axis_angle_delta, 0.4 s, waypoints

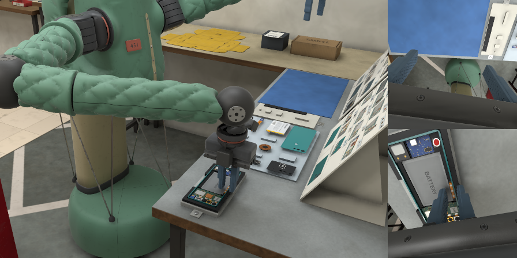R 814 -403 34, 0 0 -100, 99 17 0, 17. L 694 315 317, 0 0 -100, 0 -100 0, 110. Camera 1212 -1102 600, -52 72 -46, 80 60 3

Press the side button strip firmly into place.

right position: 0.2 0.1 0.2; rotation: -0.05 0.40 0.92 0.5
left position: 0.0 0.0 0.0; rotation: -0.19 -0.98 0.01 0.1
